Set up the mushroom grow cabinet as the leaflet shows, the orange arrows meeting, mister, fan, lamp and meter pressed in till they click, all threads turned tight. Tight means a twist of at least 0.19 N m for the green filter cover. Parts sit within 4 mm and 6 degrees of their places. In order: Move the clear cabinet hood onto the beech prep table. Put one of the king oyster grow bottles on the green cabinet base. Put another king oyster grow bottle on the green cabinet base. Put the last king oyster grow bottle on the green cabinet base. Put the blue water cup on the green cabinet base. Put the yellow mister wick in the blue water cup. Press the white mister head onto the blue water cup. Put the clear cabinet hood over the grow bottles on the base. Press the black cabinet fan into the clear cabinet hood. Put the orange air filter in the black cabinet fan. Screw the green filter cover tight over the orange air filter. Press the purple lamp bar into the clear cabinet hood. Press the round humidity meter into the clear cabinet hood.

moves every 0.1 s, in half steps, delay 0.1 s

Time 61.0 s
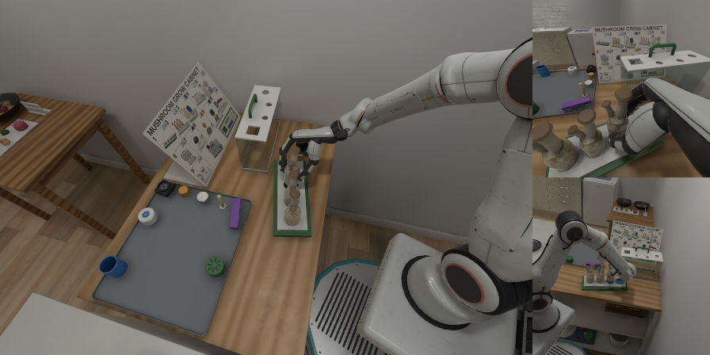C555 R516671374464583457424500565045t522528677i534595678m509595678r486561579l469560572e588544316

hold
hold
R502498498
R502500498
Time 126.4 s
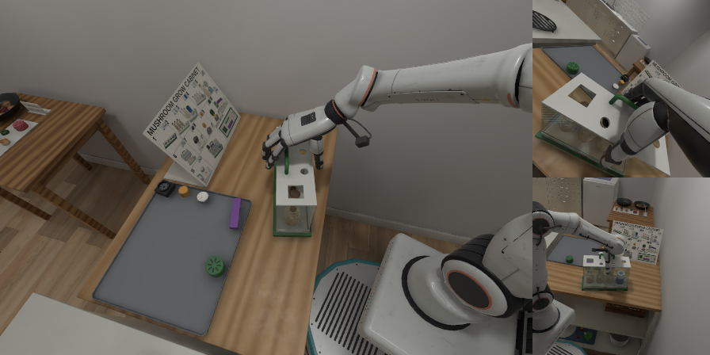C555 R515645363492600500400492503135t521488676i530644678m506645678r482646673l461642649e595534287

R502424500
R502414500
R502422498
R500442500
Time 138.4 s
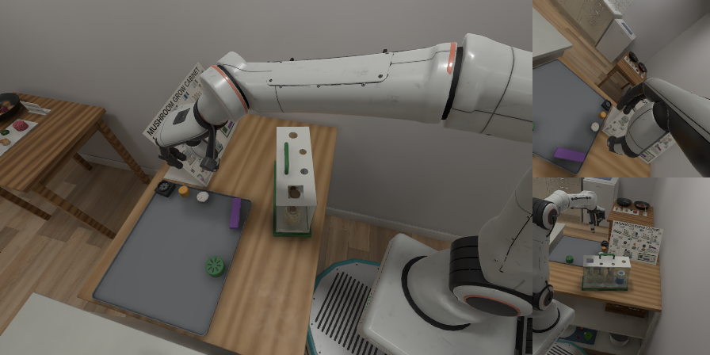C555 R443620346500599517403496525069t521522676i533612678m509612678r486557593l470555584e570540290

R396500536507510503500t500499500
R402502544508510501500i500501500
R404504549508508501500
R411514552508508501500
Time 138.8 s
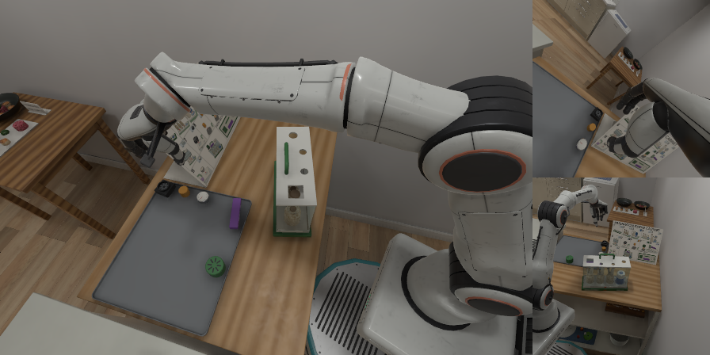C555 R423620353502598520405496530070t521521676i534612678m509612678r486557594l469555585e554549295

R419526551508508501500
R430540543508508501500
R439552538508508501500
R447564535508506501500
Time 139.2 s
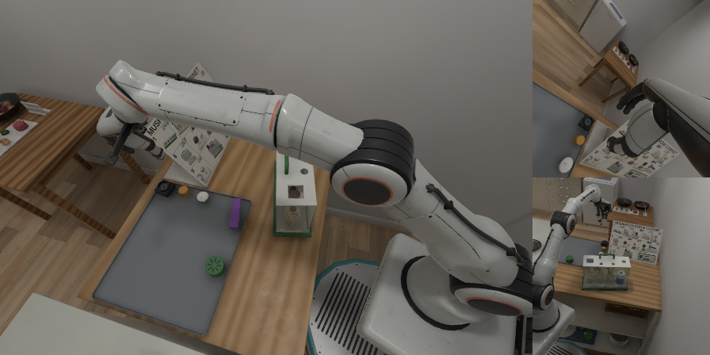C555 R405628363506597524407496537070t521521676i534613678m509612678r486557594l469555585e531574303

R454580529506506501500
R462592526504504501500
R471602521504502501500
R480606517
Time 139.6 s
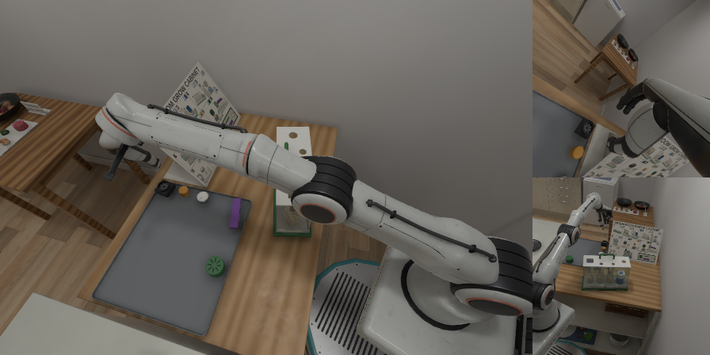C555 R396645368507596527408496539070t521521676i534613678m509612678r486557594l469555585e522592306

R490608512
R495604509
R499586506
R501564504
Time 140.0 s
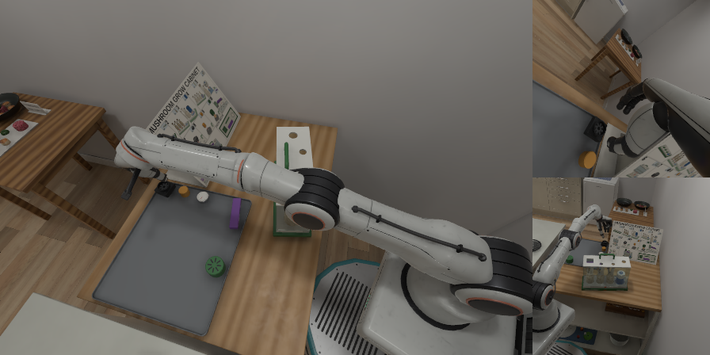C555 R394669370507596528408495540070t521521676i534613678m509612678r486557594l469555585e519604307

R505534503
hold
hold
hold
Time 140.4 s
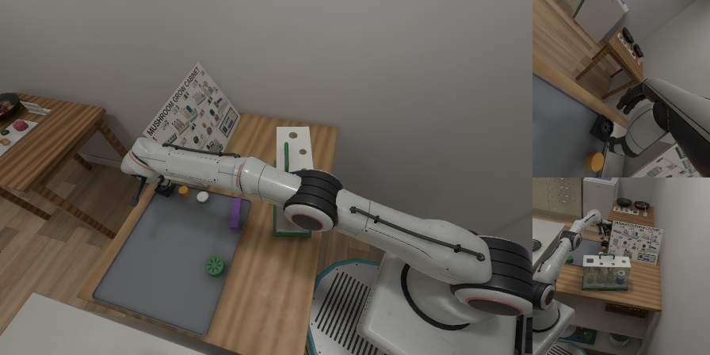C555 R394673370506596528408495540070t521521676i534613678m509612678r486557594l469555585e519604307

hold
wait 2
R506498501
hold
hold
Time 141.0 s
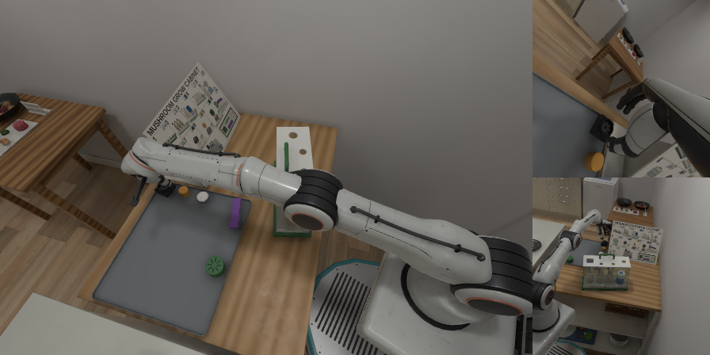C555 R394674370506596528408495540070t521521676i534613678m509612678r486557594l469555585e519603307

R504498499
hold
R504512499
R504536499
R504552499
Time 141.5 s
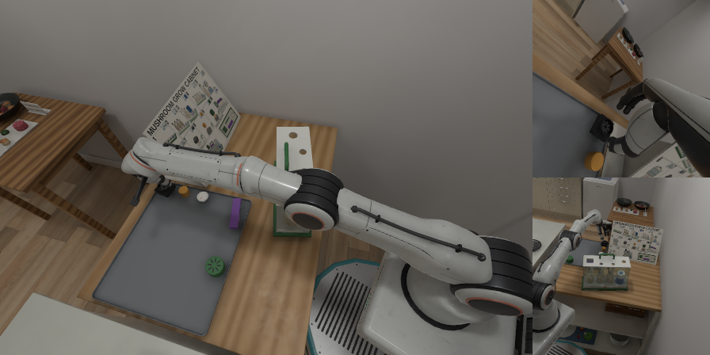C555 R394675370506596528408495540070t521521676i534613678m509612678r486557594l469555585e519604307

R504552499
R502542500
R504534499
R502520500
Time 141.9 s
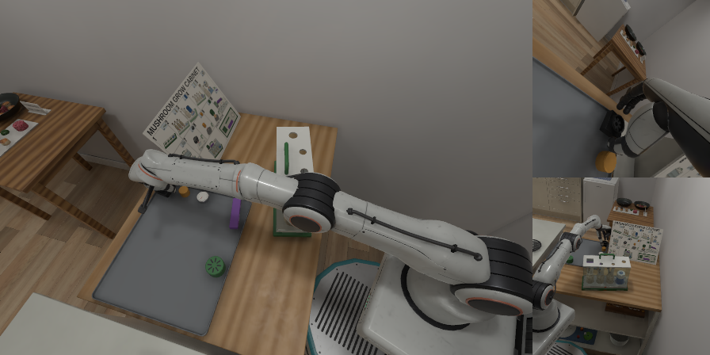C555 R394687370507596528408495540070t521521676i534613678m509612678r486557594l469555585e518608308

hold
hold
hold
hold
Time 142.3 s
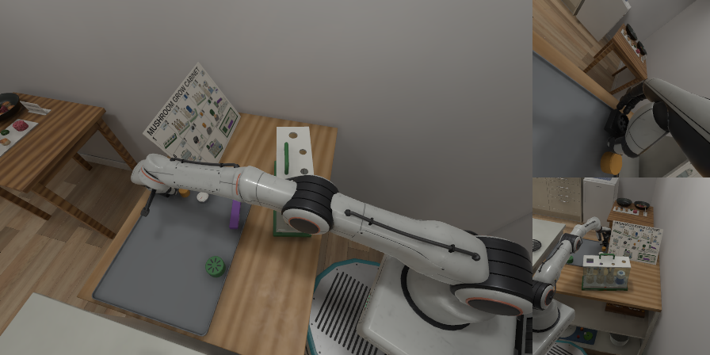C555 R394688370506596528408495540070t521521676i534613678m509612678r486557594l469555585e518609308

Rt500501500i500499500m500499500
Rt500505500i500495500m500494500
hold
Rt500505500i500495500m500494500
Rt500504500i500495500m500494500
Ri500495500m500494500
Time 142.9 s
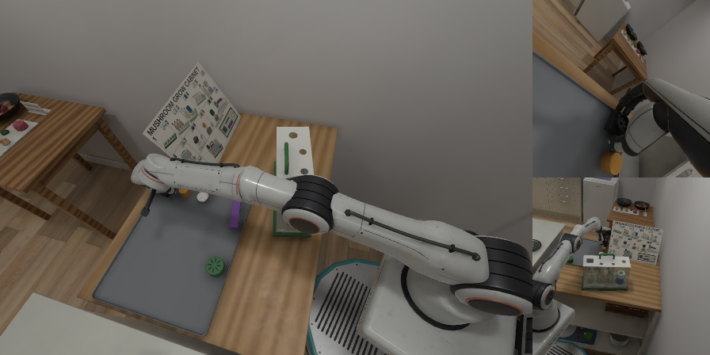C555 R394688370506596528408495540057t521526676i534606678m509604678r486557594l469555585e518609308

Rt500503500i500495500m500494500
Rt500499500i500495500m500499499
Ri500495500
Ri500499500
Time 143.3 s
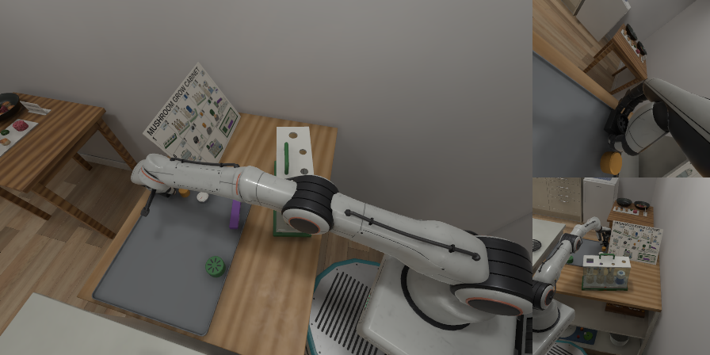C555 R394688370506596528408495540054t521525677i534601678m509602678r486557594l469555585e518609308

Rt501512499i500497499m500494499r500500498l501500498
Rt502522496i499493498m500489497r500500496l501501496
Rt502527494i499488497m500487496r500500496
R504498499r500500496l501501496
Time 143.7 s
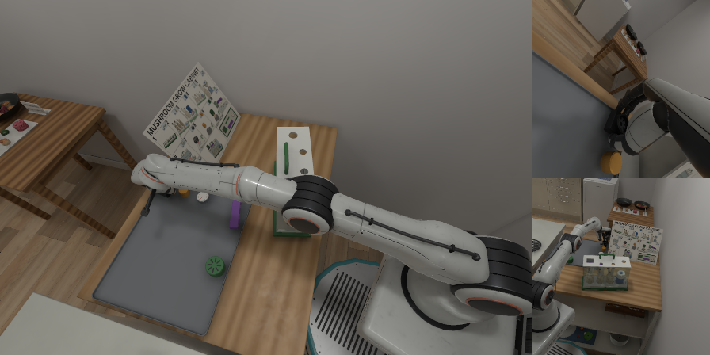C555 R394688370506596528408495540051t522528676i534600678m509601678r486557591l470556582e518609308

Rt501525495i499487497m499486496r500500496l501501497
Rr500500496l501501497
Rr500501496l500501497
hold
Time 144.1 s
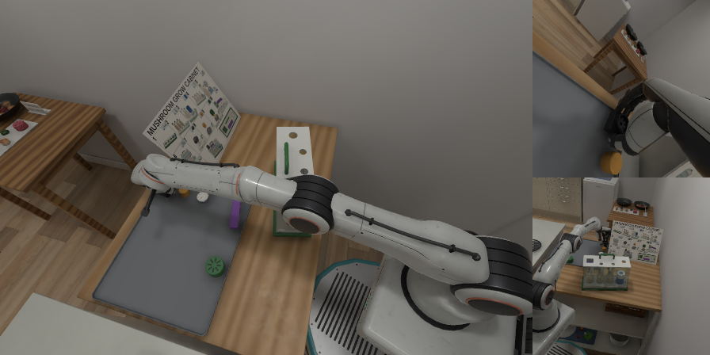C555 R394688370506596528408495540050t522528676i534600678m509600678r486557587l470557578e518609308

R504480499r500501496l500501497
R504452501
R504420499498498502500r500501496l500501497
R506400499498494500500
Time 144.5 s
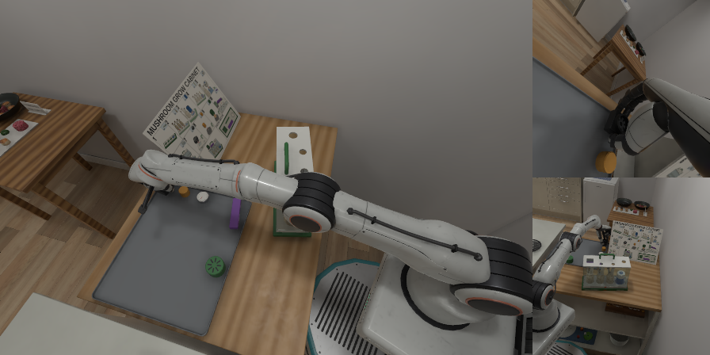C555 R394682370506596528408494539050t522528676i534600678m509600678r486558582l470558575e518606307

R508392499500492500500
R512392496500494500500r499502499l500501499
R519394491498494500500
R524392488498492500500
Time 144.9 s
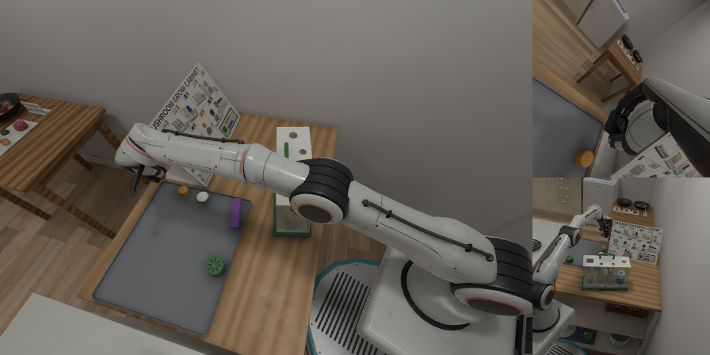C555 R395660369504596528406494535050t522528676i534600678m509600678r486560580l469560573e521595307

R536394482500492500500
R545402477500494498500
R556414471498494498500
R567426465498494498500
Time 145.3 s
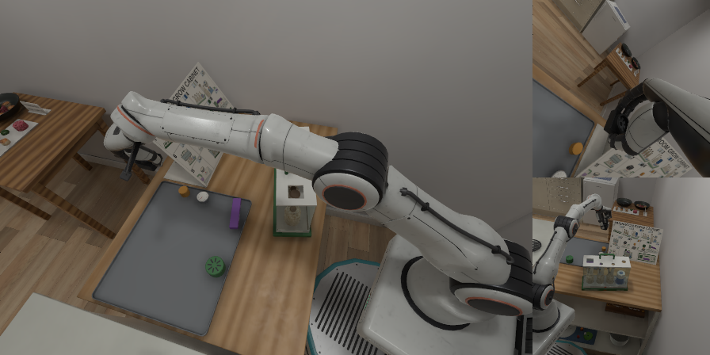C555 R402638365502596528405494529050t522528676i534600678m509600678r486560580l469560573e529577305

R579444459498494498500
R586464452498494498500
R591480449498494498500
R597492448498492498500
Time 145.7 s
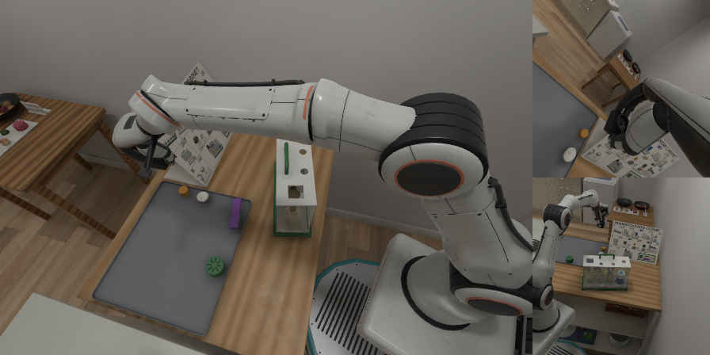C555 R422627354500596528403493523050t522528676i534600678m509600678r486560580l469560573e551551296

R600498452497492496500
R602500456497494496500
R603500460497494496500
R604500464497494496500
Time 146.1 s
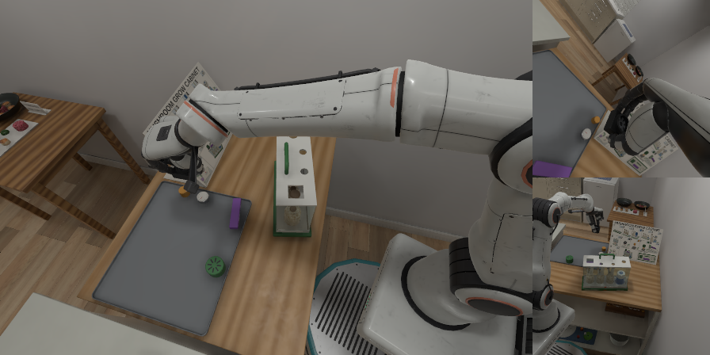C555 R443627344498596528402492518050t522528676i534600678m509600678r486560580l469560572e571539288

R605500470497494496500
R605500474497494496500
R608502477497494496500
R606500481497494496500
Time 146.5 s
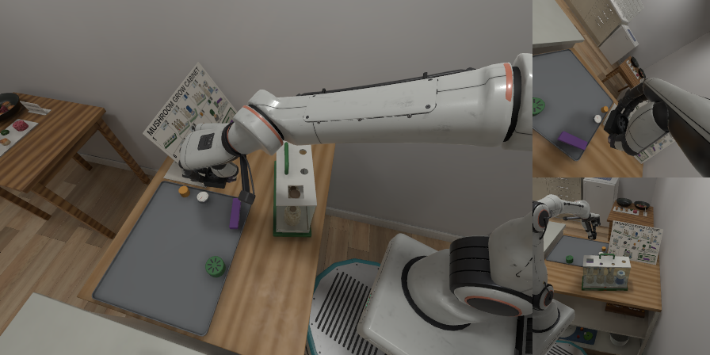C555 R463627339496596528401492513050t522528676i534600678m509600678r486560580l469560572e586535282

R607500487497492496500
R610500491497492496500
R610500493497494496500
R611500495497494496500
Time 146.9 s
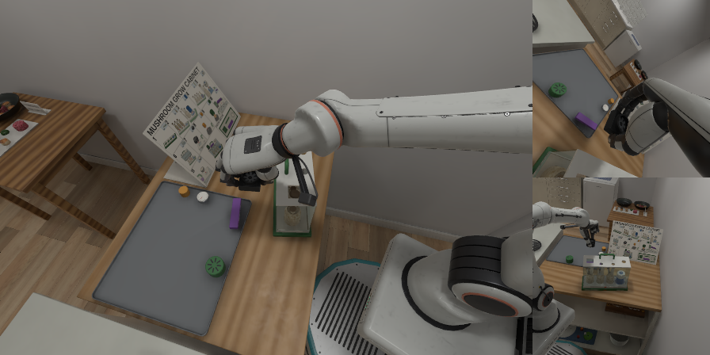C555 R489627336494596528401492507050t522528676i534600678m509600678r486560580l469560572e610534270

R609500495497494496500
R605500496497494496500
R587508497497494494500
R559522501497496494500
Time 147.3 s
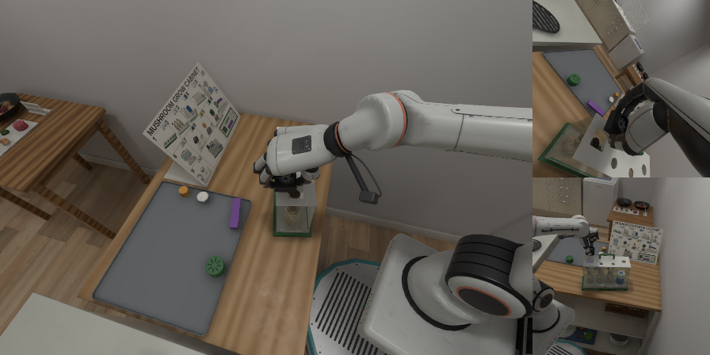C555 R510628335493596527400492502050t522528676i534600678m509600678r486560580l469560572e623539256

R531526503
R512516502
hold
hold
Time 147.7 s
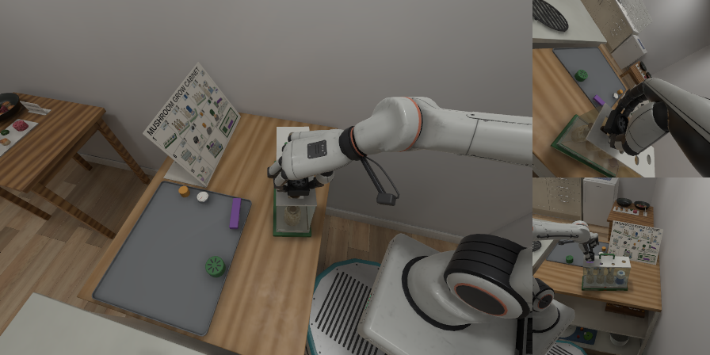C555 R514631335494596526400493502050t522528676i534600678m509600678r486560580l469560572e623539254

hold
hold
R498500502
hold
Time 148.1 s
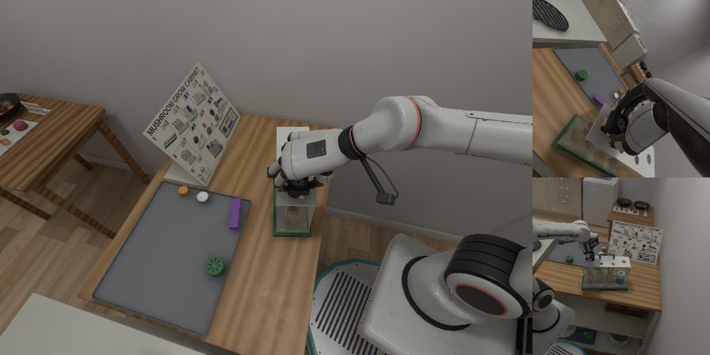C555 R514631335495596526400494502050t522528676i534600678m509600678r486560580l469560572e622539255

hold
R500500500
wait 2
R500504498501500504500
R499510496501500506500
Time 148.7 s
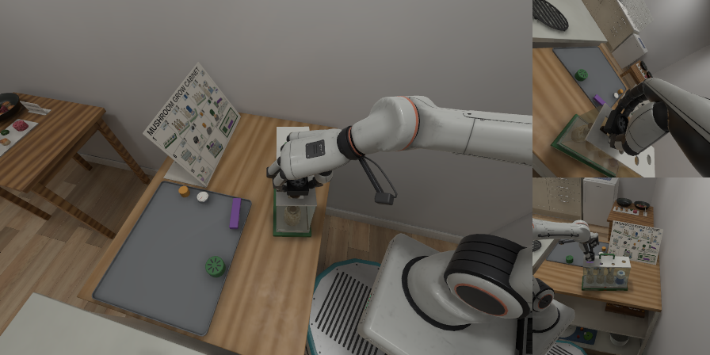C555 R514632335494596526400493502050t522528676i534600678m509600678r486560580l469560572e622539255

R501514496
R500514498500502502500
R500514498
R500512500
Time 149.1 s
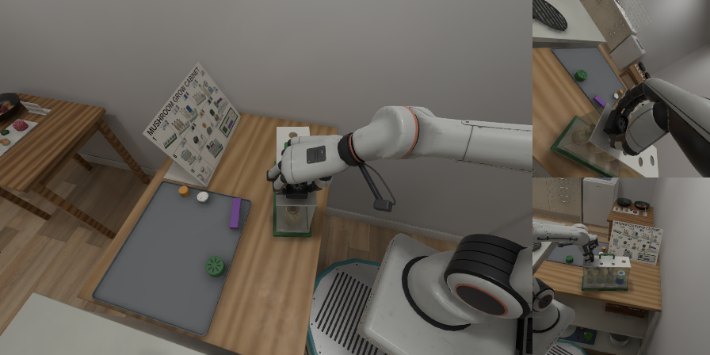C555 R514635334492596526400491503050t522528676i534600678m509600678r486560580l469560572e622539255

R502508500
hold
hold
R502496500
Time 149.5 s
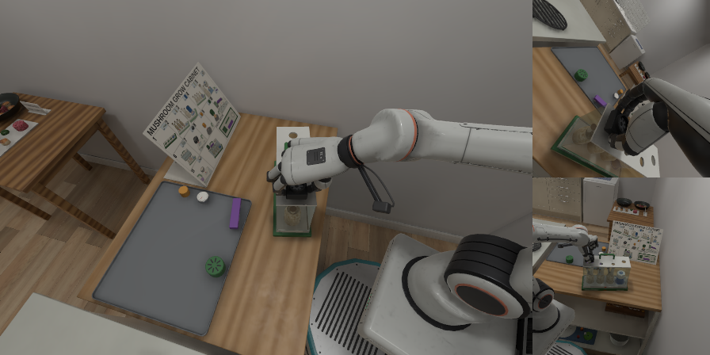C555 R514636334492596526400491503050t521528676i534600678m509600678r486560580l469560572e622539255

R500488500
R498488500
R496494501i498489498r500501499
R498502500
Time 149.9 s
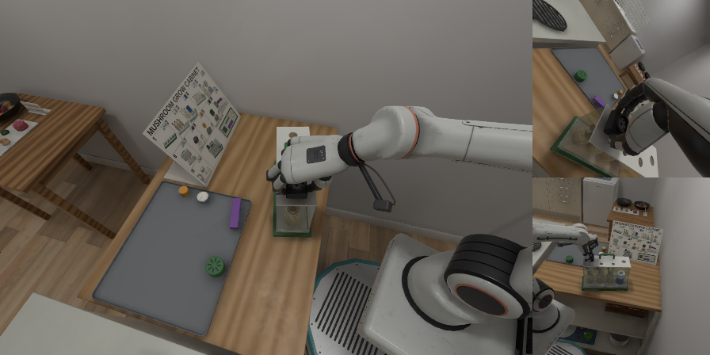C555 R513634334492596526400491503050t521528676i534599678m509600678r486560580l469560572e623539255

R500508500
R500510500
R500508500
R502506500
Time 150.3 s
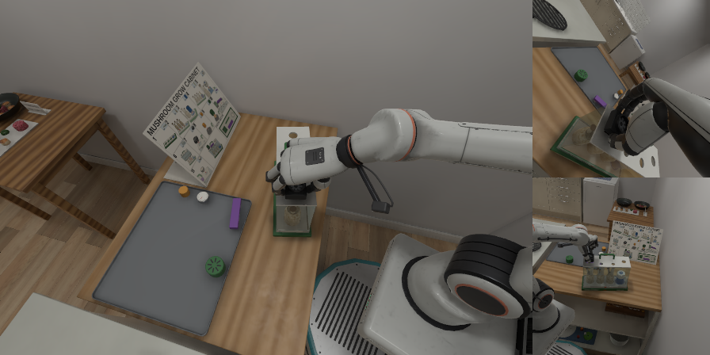C555 R513635334492596527400491503050t521528676i533600678m509600678r486561579l469560572e622539256

hold
hold
R500496500
R502490502
R504490501
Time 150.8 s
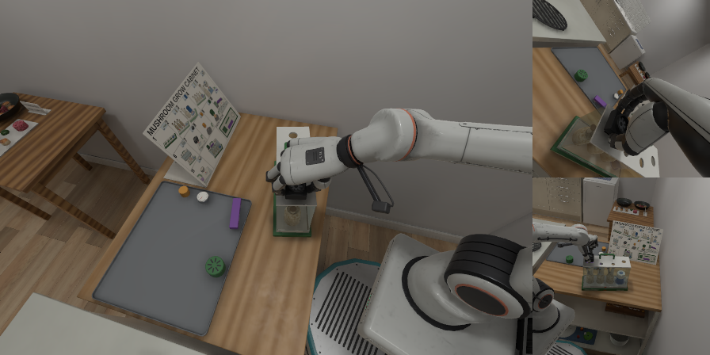C555 R513635334492596526400491503050t521528676i533600678m509600678r486561579l469560572e622539256

R506494501
R506502501
R504508499
R500510500
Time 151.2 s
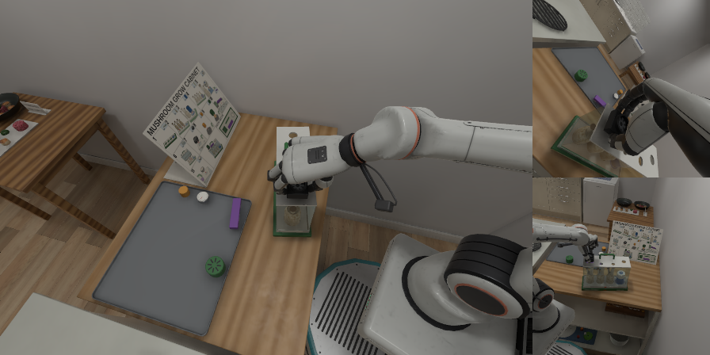C555 R514635334492596526400491503050t521528676i533600678m509600678r486561579l469560572e623539255

R500508502
R502506502
hold
hold
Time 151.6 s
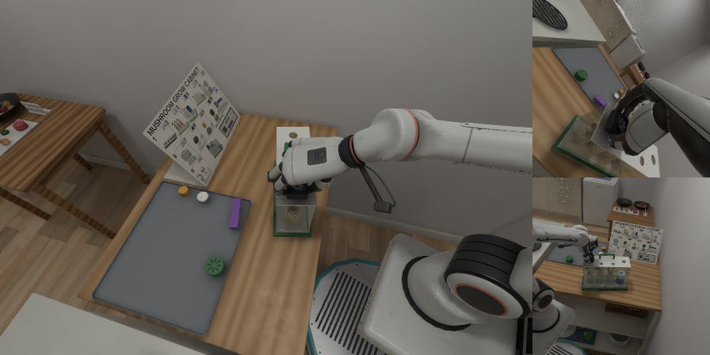C555 R514636334492596526400491503050t521528676i533600678m509600678r486561579l469560572e622539255

R500496500
R500488500
R498488498
R495494497
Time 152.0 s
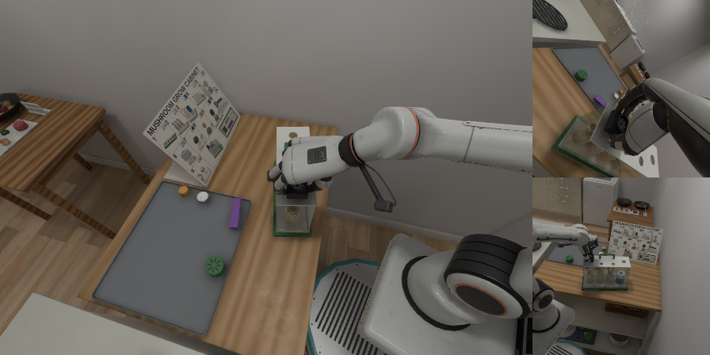C555 R514634334492596526400491503050t521528676i533600678m509600678r486561579l469560572e623539255

R498504498
R500508500
R500510502
R500508500
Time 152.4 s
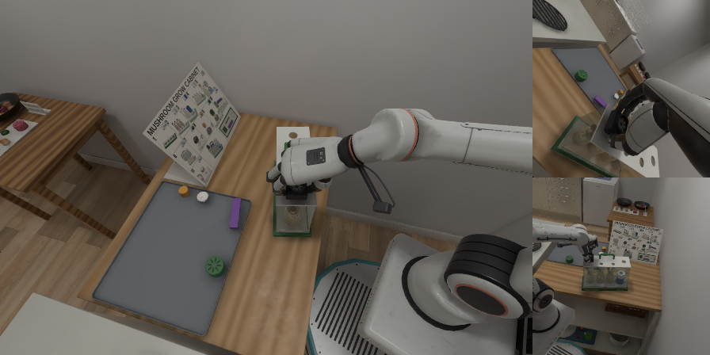C555 R513635334492596527400491503050t521528676i533600678m509600678r486561579l469560572e623539255

R500506500
hold
hold
R500496500
R502488500
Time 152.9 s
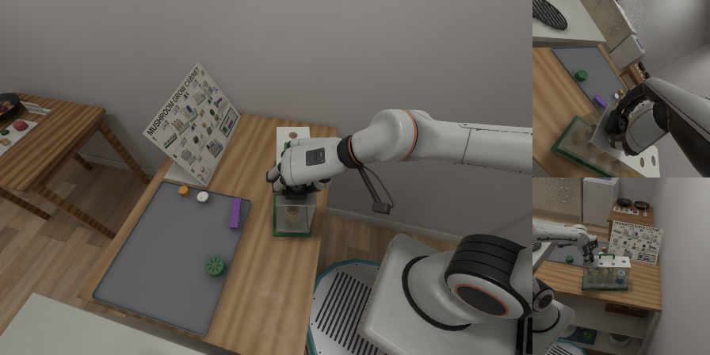C555 R513635334493596526400492503050t521528676i533600678m509600678r486561579l469560572e623539255

R503490504
R503496506
R503502506
R503506504
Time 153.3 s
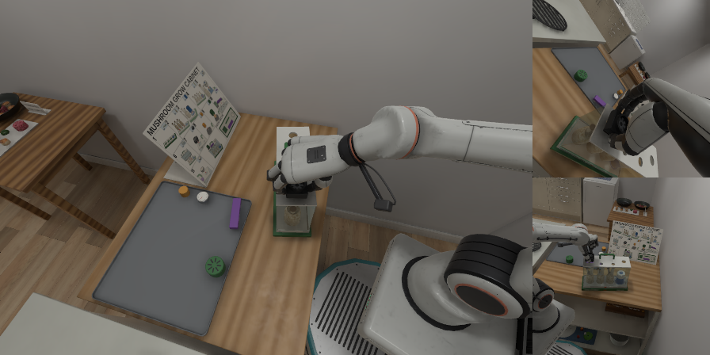C555 R514634334492596526400491503050t521528676i533600678m509600678r486561579l469560572e623539255

R502510502
R500510500
Rm500486495
hold
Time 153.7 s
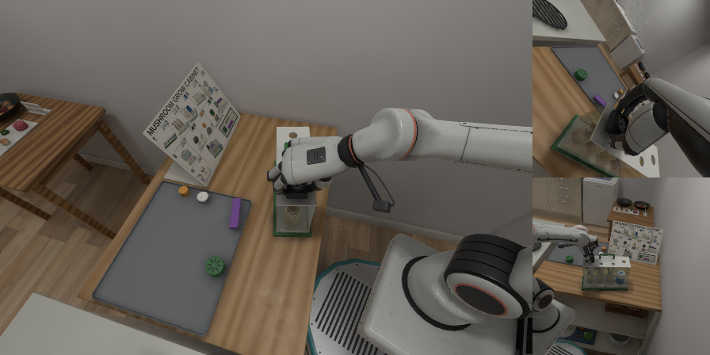C555 R514636335492596527400491503050t520528676i533600678m509600678r486561579l469560572e622539255

hold
R502508500t504534491i499485496m500482493
R502516500t504536491i498484496m499481493
R502520498
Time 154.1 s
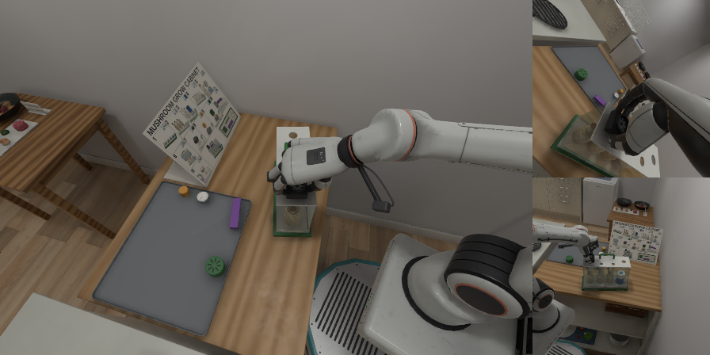C555 R514637335492596526400491503049t521528676i533599678m509600677r486561579l469560572e621539256

R500516498t503537490
R500522500
R500528500i499483496m500482495
R500534500
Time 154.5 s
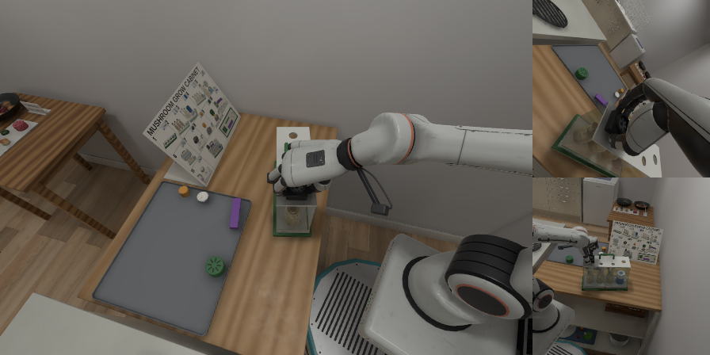C555 R514638334493596527400492503049t520529676i533599678m508600677r486561579l469560572e621538257

R502540500498498502500
hold
hold
R502540500
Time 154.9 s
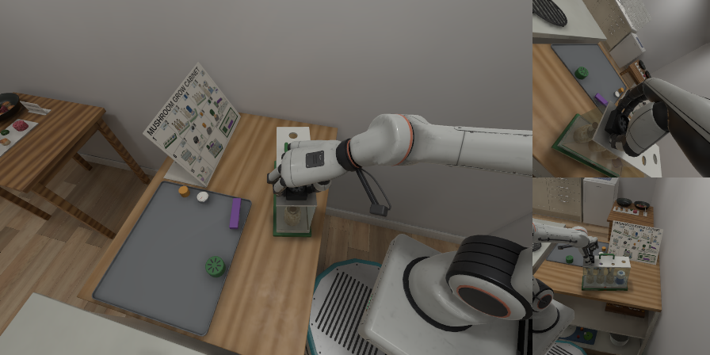C555 R514638335493596527400492504049t520529676i533599678m509600678r486561579l469560572e621538257

hold
R504538499t503528494i499488497m499487496
R506530499t501510499i500497499m500496499
R508522499t500501500i500501500m500501500
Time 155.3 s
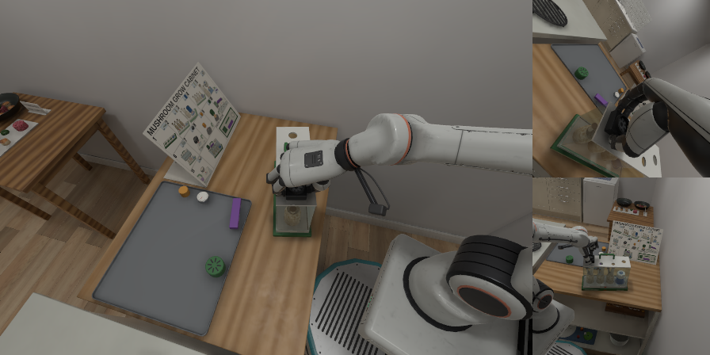C555 R513638335493596527400492503050t520527675i533598678m509599678r486561579l469560572e620538258

R508510499t500499500i500502500m500502500
R504502497t500497500i500501500m500501500
R502500498t500496501i500501500m500501500
Rt501493501i500506500m500506500r500499502l500499502
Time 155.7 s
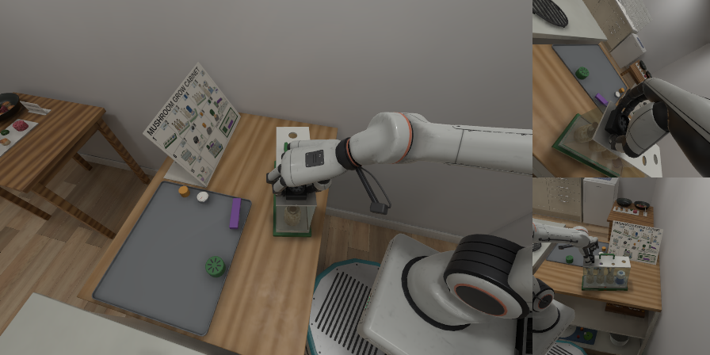C555 R514638335493596526400492503054t519527675i534602678m509603678r486561579l469560572e621539256

Rt502489501i500512500m500512500l501497506
Rt502488501i500510500m500509500r500497508l500498505
Rt503492501i500501500m500501500r500498506l501498507
Rt503492501i500499500m500499500r500499504l500500504
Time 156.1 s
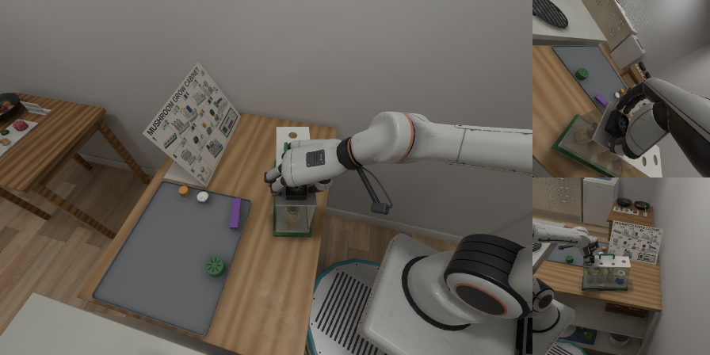C555 R514638335492596526400491503071t519520676i534613678m509613678r486558585l469557577e621539256

Rt504494501i500499500r500500503
Rr500500503l501500502
Rl501500502
Rt504496501r500500503
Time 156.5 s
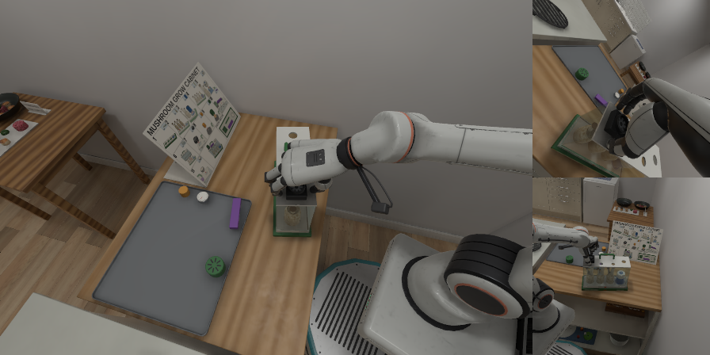C555 R514638335492596527400492503072t520518677i534611678m509612678r486558590l469557582e621539256

Rt504497501r500500503l500499502
Rr500500503
R502504500494500501500r500499502l501499501
R502502502486498498500t504497500l501499501
R501500506477498495500t504498500
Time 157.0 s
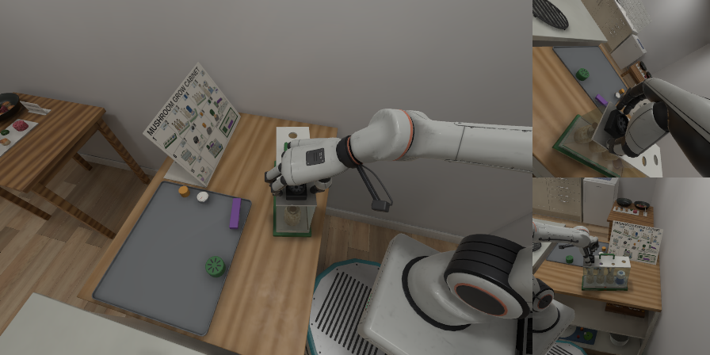C555 R514637335493597524400492502073t521517677i534611678m509612678r486557593l469556584e620538256

R501498508471500494500
R502496510471500496500t499504500
R501496508475500496500t497505500
R501498504485500496500
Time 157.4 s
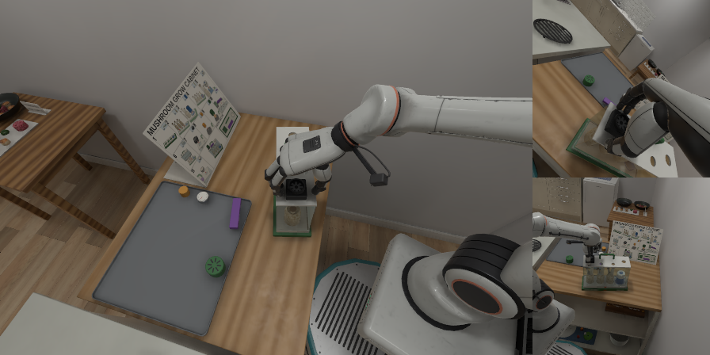C555 R514637335496600504400496503073t524517677i534611678m509612678r486557594l470555585e612536262

hold
hold
hold
hold
Rt500503499i500497500m500496500
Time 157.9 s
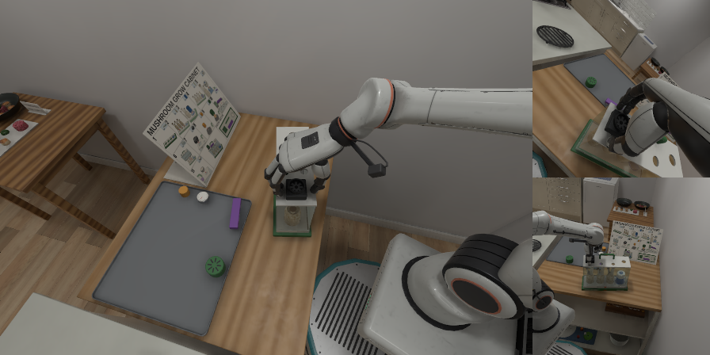C555 R514637335498600500400498503070t522520677i534611678m509612678r486557594l470555585e609535265

Rt500505499i500495500m500495500
Ri500495500m500495500
Rt500504500i500495500m500495500
Rt500504500i500495500m500495500
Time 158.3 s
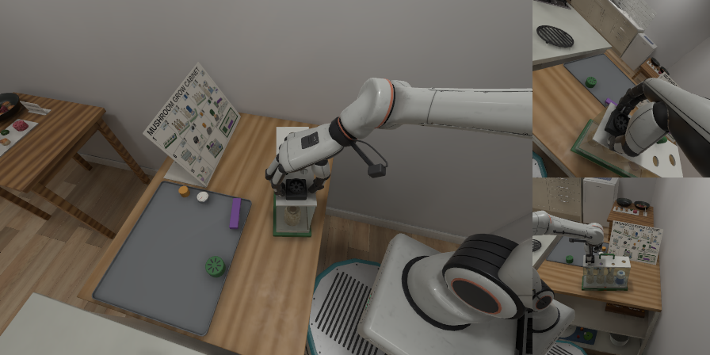C555 R514637335498600500400498503061t522525676i534607678m509607678r486557594l470555585e609535265

Ri500495500m500495500
Rt500504500i500500499m500500499
Ri500501500m500501500
Rt499504500
Rt500506499i500495500m500494499r500500499l500500499
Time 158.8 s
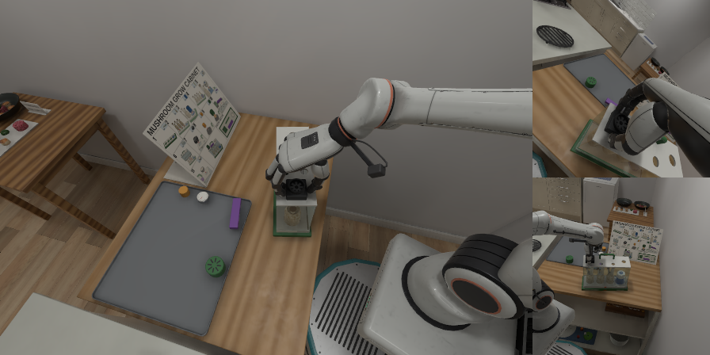C555 R514637335498600500400498503055t522529677i534605678m509605678r486557594l470555585e609535265

Rt501520496i499488498m500488497r500501496l501501497
Rt503532491i498482496m500482494r500500496l501501496
Rt503534491i498482496m499482494r500500496l501501496
Rt503535490i498481496m499481494r500500496l501501496
Rr500500496
